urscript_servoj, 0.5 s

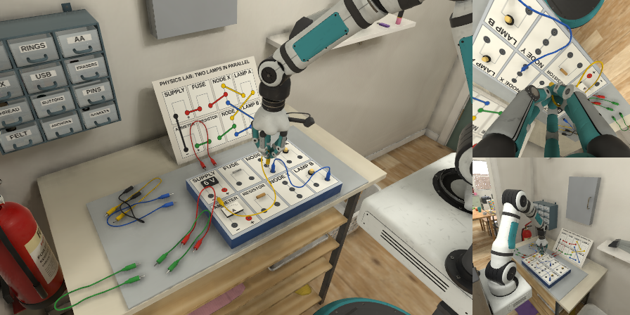R joints -27 21 114 1 45 -54, 484 220 197, -1 0 -100, 16 99 0, 2, tips 0 -8 147, 9 -4 147, 8 7 147, -2 8 146, -7 0 145. Torso joints 729. Base. Camera -129 710 811, 66 -41 -63, -52 -85 1
servoj([-0.4732, 0.3741, 1.9902, 0.0100, 0.7804, -0.9431])
rq_move(253)
set_thumb([0.000, -0.008, 0.147])
set_index([0.009, -0.004, 0.147])
set_middle([0.008, 0.007, 0.147])
set_ring([-0.002, 0.008, 0.146])
set_little([-0.007, 0.000, 0.145])
set_torso([0.729])
set_base([0.000, 0.000, 0.0000])

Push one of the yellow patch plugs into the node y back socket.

servoj([-0.3560, 0.4108, 2.1238, 0.0051, 0.6095, -1.0572])
rq_move(255)
set_thumb([0.000, 0.003, 0.139])
set_index([-0.006, 0.004, 0.137])
set_middle([-0.007, -0.004, 0.137])
set_ring([-0.002, -0.007, 0.138])
set_little([0.002, -0.004, 0.142])
